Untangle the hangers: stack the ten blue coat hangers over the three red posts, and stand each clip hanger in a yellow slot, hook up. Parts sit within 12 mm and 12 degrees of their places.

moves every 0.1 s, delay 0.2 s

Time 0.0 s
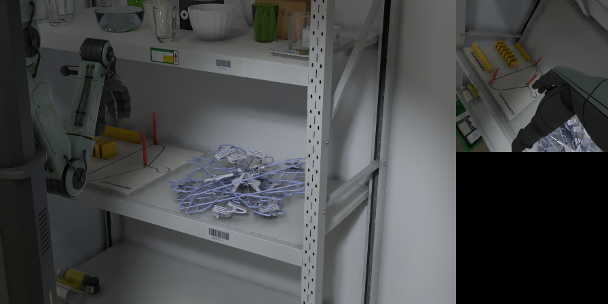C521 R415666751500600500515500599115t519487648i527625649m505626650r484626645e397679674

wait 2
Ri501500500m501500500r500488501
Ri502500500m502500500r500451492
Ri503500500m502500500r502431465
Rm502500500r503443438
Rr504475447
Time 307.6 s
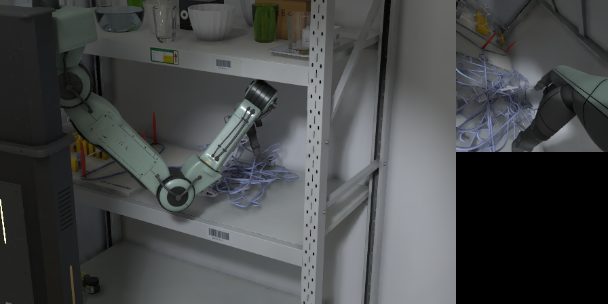C521 R518681754512593534471471591083t519487647i520625648m508553591r487548579e466695690

R499503509500507501500t500511502i499490502
R497507520501514502500t500513501i500488501
R496510530501522502500t500512500i500489500
R495512535501526502500t500510500i500490500
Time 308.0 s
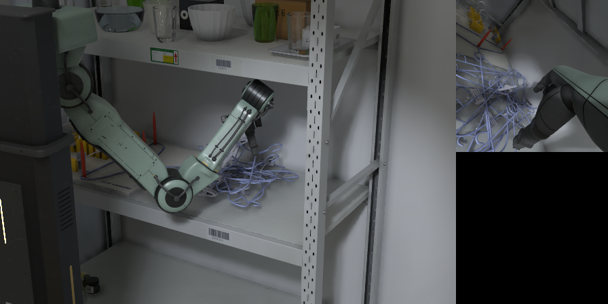C521 R518683758514593533483470594066t519498649i519614650m508553590r487548579e462697691

R495512536502527503500t500509500i500490498
R495512537502528503500t500509496i500490492
R495512537502528502500t501510489i501490487
R495512536501527502500t501510484i502491484
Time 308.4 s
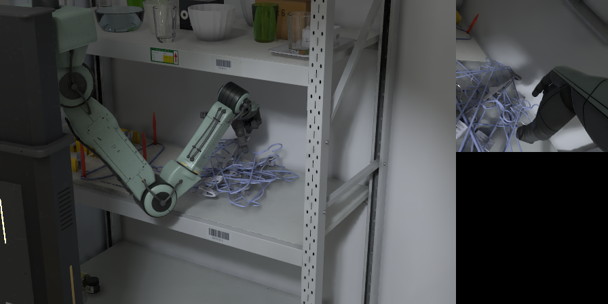C521 R516688774521594526523469592046t519511648i519599647m508553590r487548579e450703698

R495511535501526502500t501506487i502492488
R496511535502525502500t502506490i502492494
R496511535502526502500t501508495i501491499
R496511535501526502500t501510498i501490500
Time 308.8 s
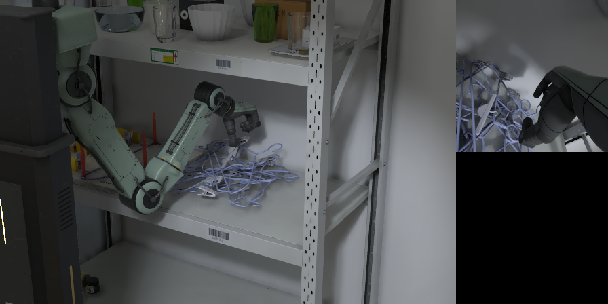C521 R515693789525595518559470575029t521522631i522587630m508553590r487548579e441704707

R496511534501525502500t500509500i500495500
R497508525501518501500i500495500
R498503514500510500500t500506500i500496500
R499501506500505499500t500498499i500498499
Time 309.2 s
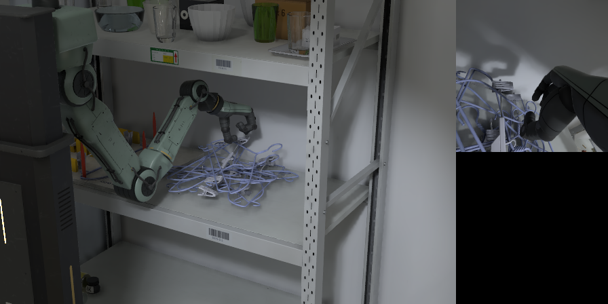C521 R513698803527596511582472550013t522533629i523578631m508553590r487548579e436700719

Rt501501498i501494498m500500498r500500498
Rt500499500i500499500m501500500r500500501
Rt500503501m500500501r500500501
Rt500501501i500501501m500500501
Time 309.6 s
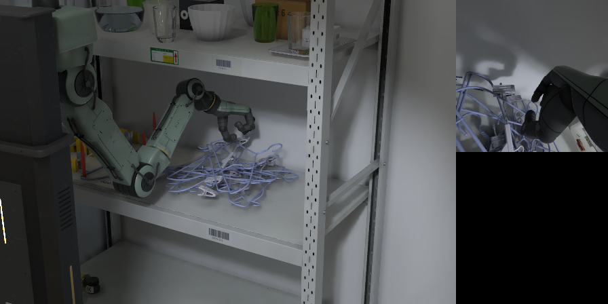C521 R513698804528596509584471546009t522534628i524574630m508552589r487548579e436699720

R502505500t500505498i501495498m500500498r500500498
R504512501500500501500t500501500i500501500m500500501r499500500
R506519502t500502500m500500501r500500501
R506522502i499503501r500500501
R505518501
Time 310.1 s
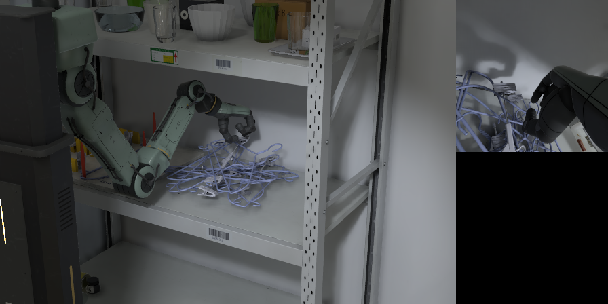C521 R514702805527596509584472546006t522537628i524573630m508552589r486548579e436700719

R503511501
hold
R500501500
hold
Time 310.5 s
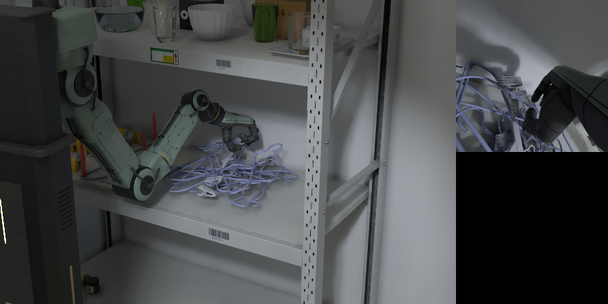C521 R516709805527596509584472546006t523538628i524575630m508552590r486548580e435701718

hold
Rt500501500i500499500
Rt500505500i501496500
Ri501495500
Ri501495500
Rt500502500i500495500
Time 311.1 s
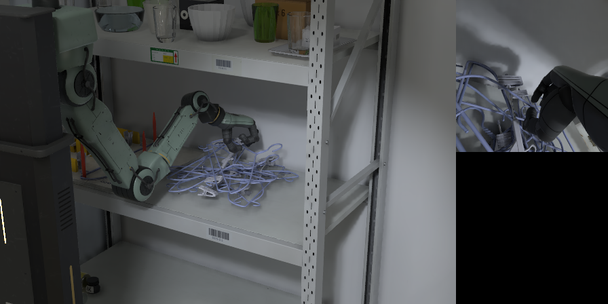C521 R516709805527596509584472546001t523542628i524571630m508552590r486548580e435701718

Rt500502500i500495500
Rt499503500i500495500
Rt500504500i501495500
Rt500500499i500499499
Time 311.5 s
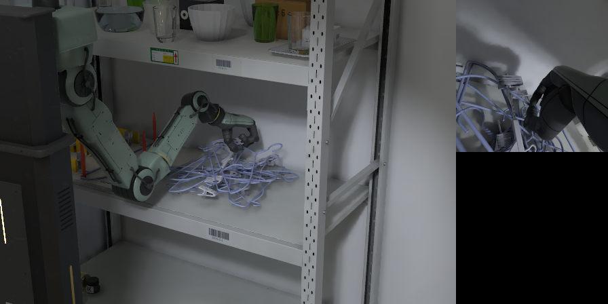C521 R516709805527596509584472546000t522545629i525566631m508552590r486548580e435701718

Rt501505496i501495496m500500497r500500498
Rt502510494i502490493m500499496r500500496
Rt502512493i503489493m500500496
Rt501511495i502490494m500500496r500500496
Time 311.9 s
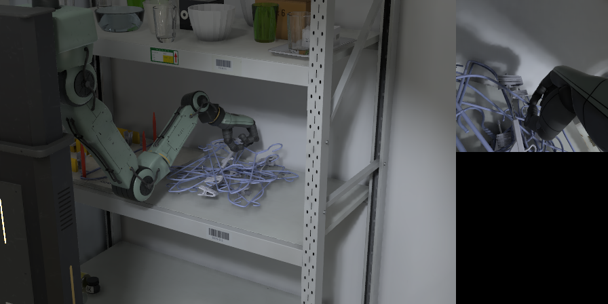C521 R516709805527596509584472546000t523546627i525564630m508552587r486549578e435701718

Rt501512495i501489494m500500496r500500497
Rm500500496r500500497
Rm500500496r500501497
Rt499510495i496490494m500500496r500501497
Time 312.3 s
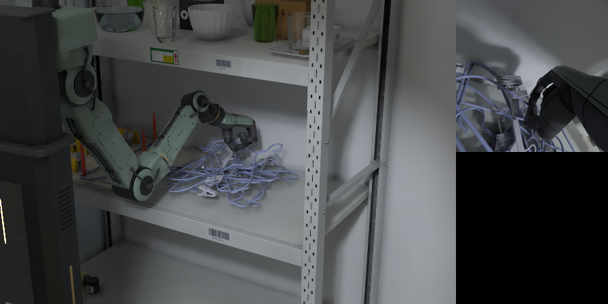C521 R516709805527596509584472546000t524547628i531563630m508552582r486549573e435701718

hold
Rt502511493i498490493m500501498r500501498
R499497500501499501500
R498493501501497501500
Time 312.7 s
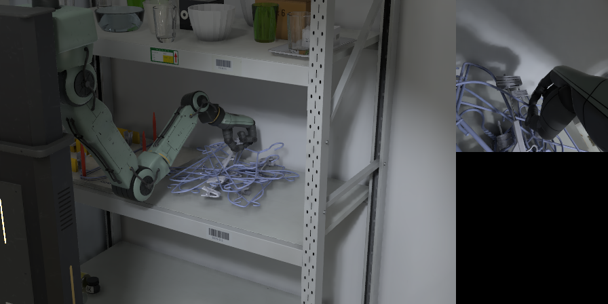C521 R516709805527596509584472546000t521547628i525563631m508552578r486550570e435701718

R496488501502495501500t504511494i502490493m500501499r500501499
R494482502503495502500
R497479503t504513494i503489493r500501499
R501477504502501500500
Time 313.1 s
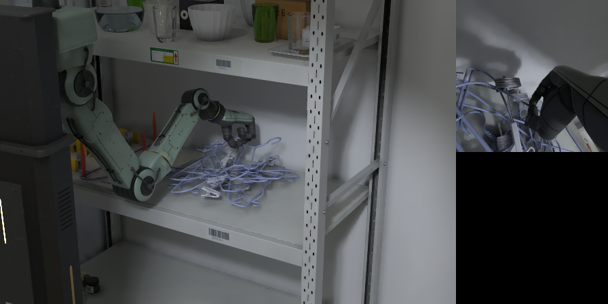C521 R514704806524596514582472550000t522546628i525563631m508554577r486551569e436701717

R504478504502504499500
R506479503501506499500
R507478504500506498500
R506479504500506498500
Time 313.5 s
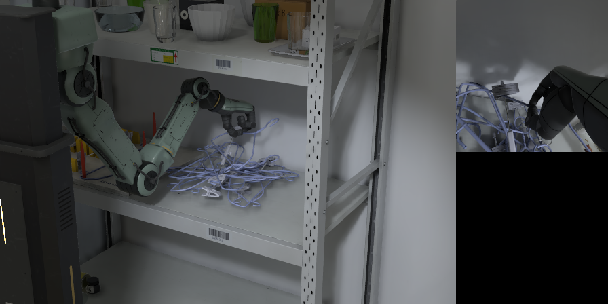C521 R516694807526595515584470546000t522547629i525563631m508554577r486552568e439697722

R504483503500504499500
R502488502500502499500
R501493501
hold
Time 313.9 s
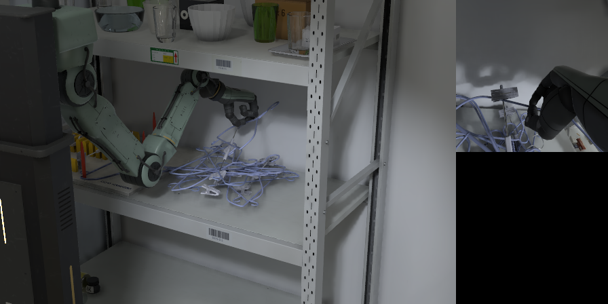C521 R518687809529595513586468541000t522546629i525563631m508554577r486552568e440694727

Rt504514492m500500499r500500499
hold
hold
R499502498500500502500
R498506497499500503500
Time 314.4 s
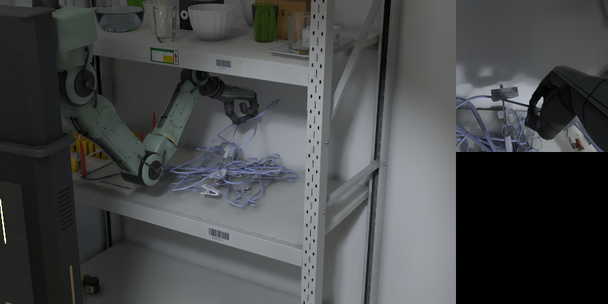C521 R518686809529595513586468541000t522546629i525563631m508554576r486552567e440693727

R497511494498499506500
R495516492497498508500
R495519490496498509500
R495520490496498510500
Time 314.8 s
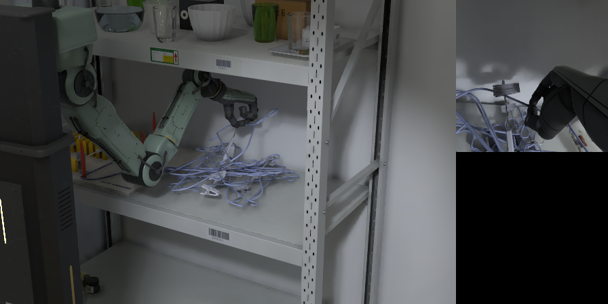C521 R516691806521597511587476543000t523547629i525563631m508554576r486552567e441694725

R495519490496498510500
R495518491496498509500
R495518491496498509500
R495518491497499509500
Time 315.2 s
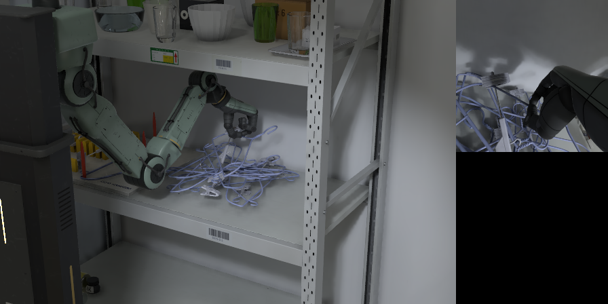C521 R513700802507600505588491547000t523547629i525563631m508554576r486552567e443694723

R498515491497500503500
R502512491498500495500
R505508492499501488500
R506504494499503484500
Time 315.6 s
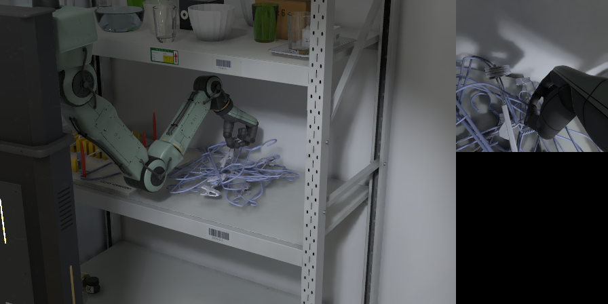C521 R512707797503600501588497547000t523547629i525563631m508554576r486552567e442697720

R506502496500503485500
R505502497500502489500
hold
hold
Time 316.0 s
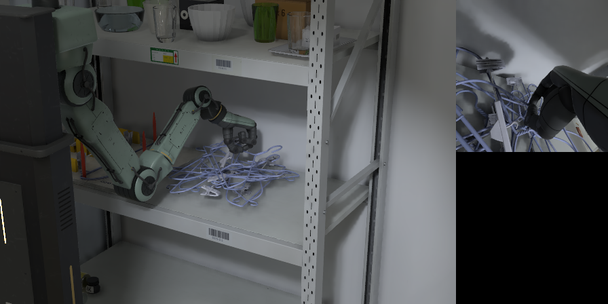C521 R516708795523597501587479544000t523547629i525564631m508554576r486552567e436702716

hold
R500494500499500499500
R500488500
R500482500
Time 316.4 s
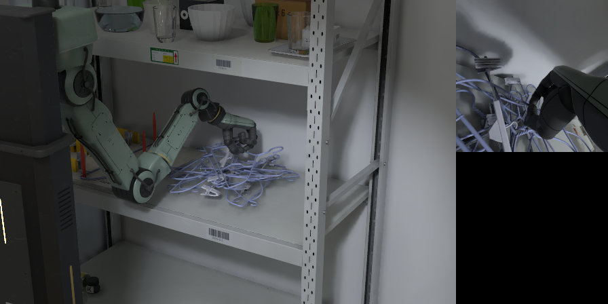C521 R516707795525597500587478544000t523547629i525564631m508554576r486552567e436702716

R500478499500500500500
R499475498
R497475496
R497475496
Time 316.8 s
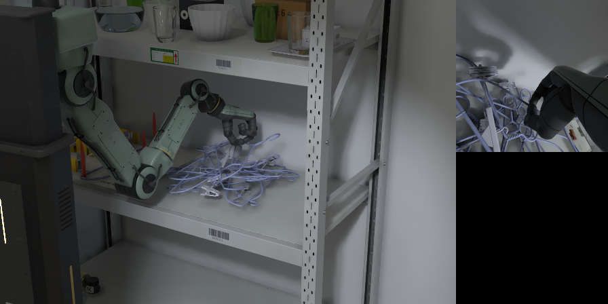C521 R516698795525597500587477544000t523547629i525563631m508554576r486552567e438699719

R498476497
R498480498
R499485499
R500491500
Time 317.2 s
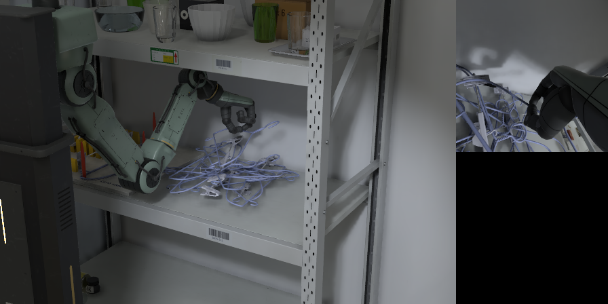C521 R515688793525597500587477544000t523547629i525563631m508554576r486552567e440696723

hold
hold
hold
hold
hold
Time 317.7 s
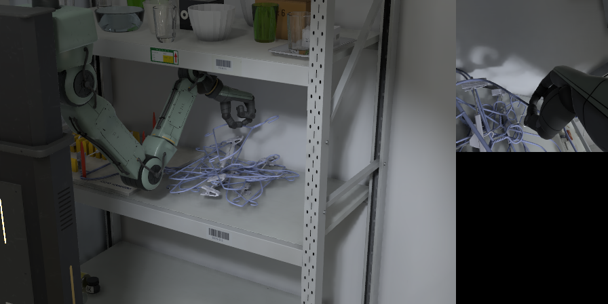C521 R515686793525597500587478544000t523547629i525563631m508554576r486552567e441695724

R500501500e499498497
Re497496495
Re496494494
Re496492493
Re495491492
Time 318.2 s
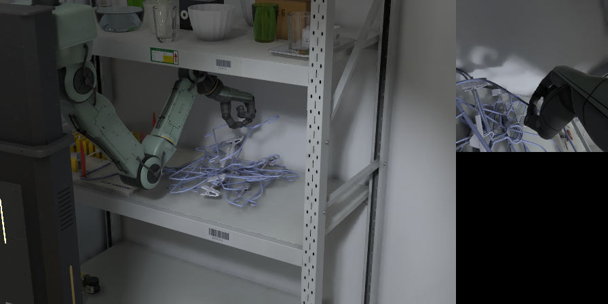C521 R515686793525597500587478544000t523547629i525563631m508554576r486552567e440693722

Re495489491
Re494488491
Re494487491
Re494487491
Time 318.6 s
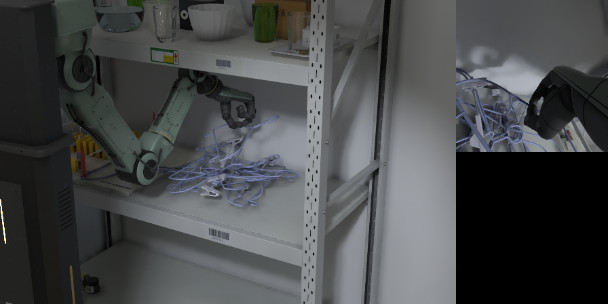C521 R515686793525597500587478544000t523547629i525563631m508554576r486552567e438688719

Re494487491
Re495487492
Re495488492
Re496489494
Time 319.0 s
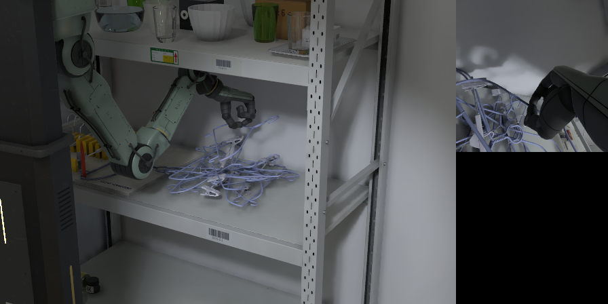C521 R515686793525597500587478544000t523547629i525563631m508554576r486552567e435682715

R500499499e497491495
Re497493496
hold
Re499497499
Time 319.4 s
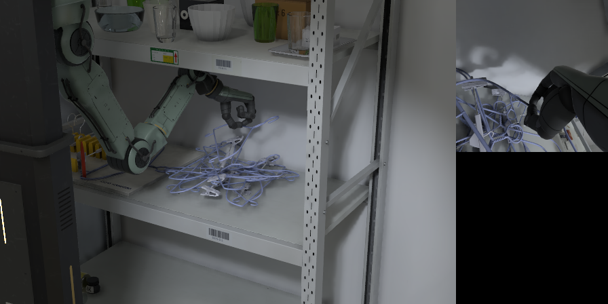C521 R515686793525597500587478544000t523547629i525563631m508554576r486552567e434678713

hold
hold
hold
R496501503502500502500
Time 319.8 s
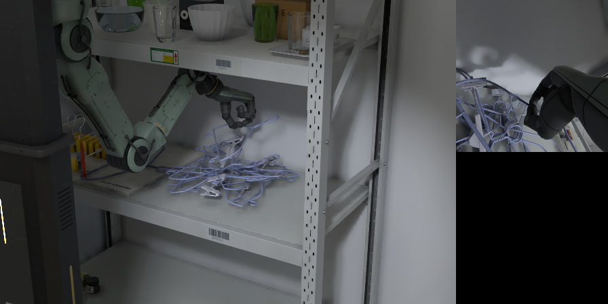C521 R515686793525597500587478544000t523547629i525563631m508554576r486552567e433677713

R490504507503501504500t502512493i503488492
R481510514506503508500
R472514521509503513500
R462513523510503517500
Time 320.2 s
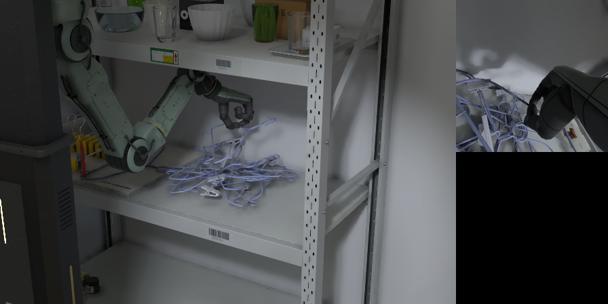C521 R510688797518598505589481541000t523547629i525563631m508554576r486552567e433677713

R457510523510503520500
R455507521508501522500
R455504519507501522500
R453502520506503519500
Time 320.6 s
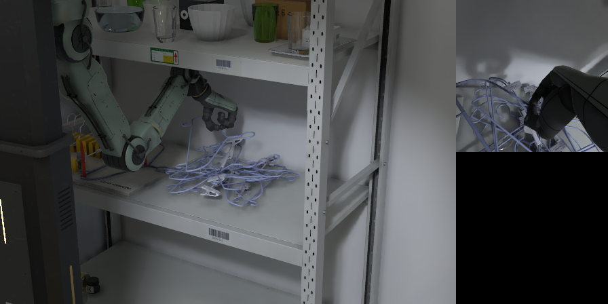C521 R490693807490598519593502537000t523547629i525563631m508554576r486552567e431677715

R450501522503506516500
R451499524498512508500
R452497527494516500500
R450497529491519496500
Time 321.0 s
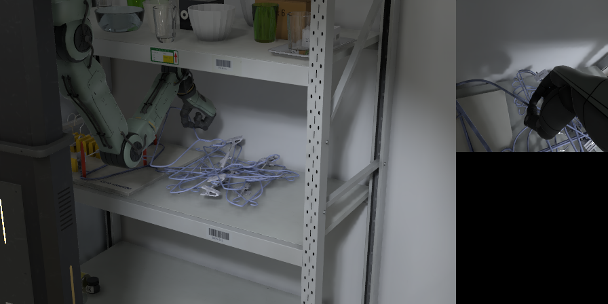C521 R468694817472593526594521526000t523547629i525563631m508554576r486552567e426675720

R449496530490520494500
R454496528491519494500
R460497525492517496500
R471497518494512497500
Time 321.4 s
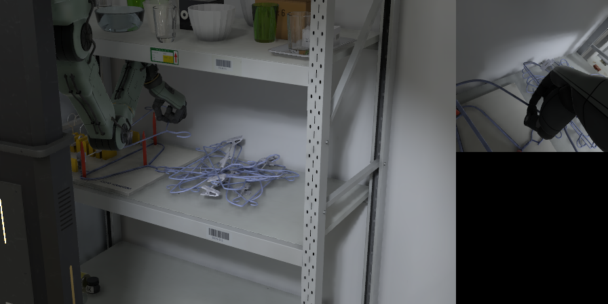C521 R447693830486597520599515495000t523547629i525563631m508554576r486552567e414666737

R482497510496507498500
R492499504
hold
R500500500
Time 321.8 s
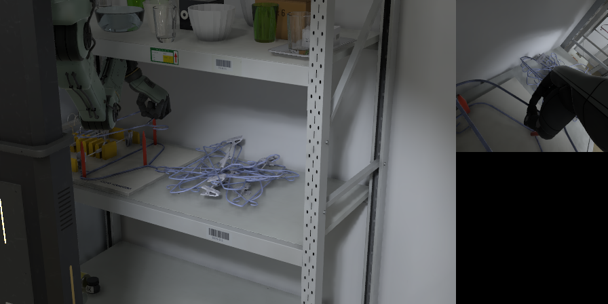C521 R438692835492599515598511481000t523547629i525563631m508554576r486552567e408658746

hold
hold
R500502500
R501506501501500501500
R501514501502500502500
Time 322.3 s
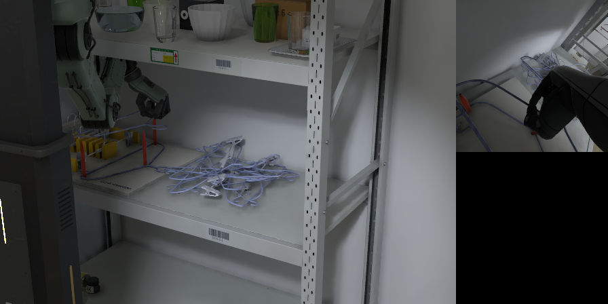C521 R438692835492599515598511481000t523547629i525563631m508554576r486552567e408658746

R501522500
R500527500500499501500
R500528500
R500532500498500499500
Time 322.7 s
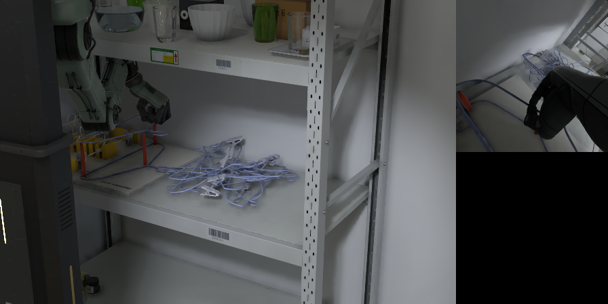C521 R439700836490598516597513482000t523547629i525563631m508554576r486552567e409660744

R500535500496500498500
R500534501496500498500
R500532500497500498500
R499523500498500499500
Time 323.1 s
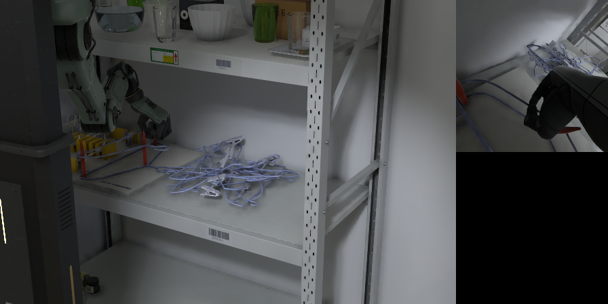C521 R439715836491599512598511482000t523547629i525563631m508554576r486552567e409659745

R499512500
R500504500500500500500
hold
hold
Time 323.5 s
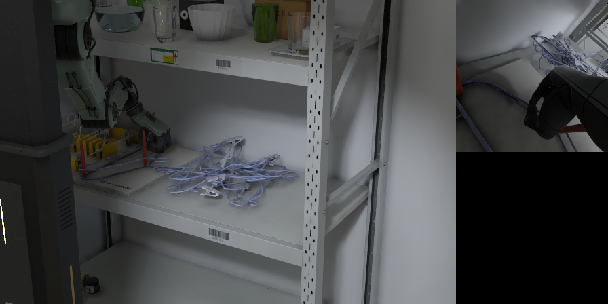C521 R438724836493599509598509481000t523547629i525563631m508554576r486552567e408658747

hold
Rt501511494i503489492
Rt500504498i501495497
Rt500499500i500501500
hold
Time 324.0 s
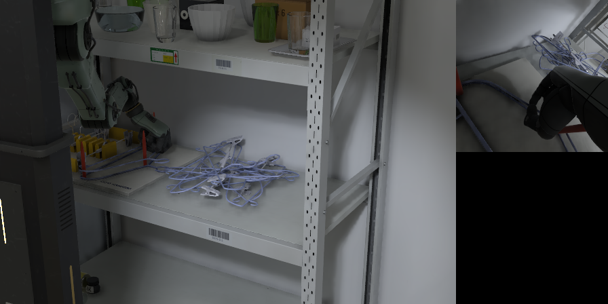C521 R439724836493599509598509481000t523547629i525563631m508554576r486552567e408658746

Rt500499500i500501500
Rt500499500i500501500
Rt500497500i500503500
Rt500494500i499507500m500499503r500499503
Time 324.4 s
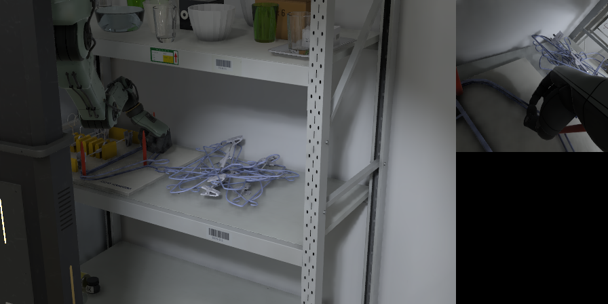C521 R439724836493599509598509481000t523546629i525565631m508554576r486552567e408658746

Rt500492500i499509500m500498508r500497507
Rt499495500m500498509r500497508
Rm500500507r500499507
Rm500501506r500500505
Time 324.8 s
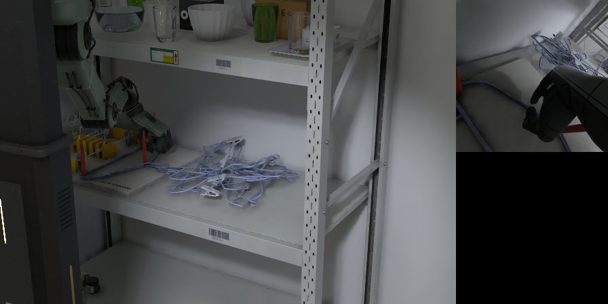C521 R439724836493599509598509481004t523539629i524573631m508552581r486549572e408658746

hold
Rr500500502
hold
Rm500500501
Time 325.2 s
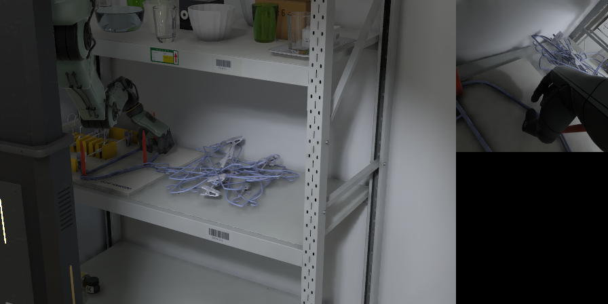C521 R439724836493599509598509481007t522537629i524575631m508553589r486549579e408658746

hold
R500497500
R500492500
R500481500
R500470500
R500473500
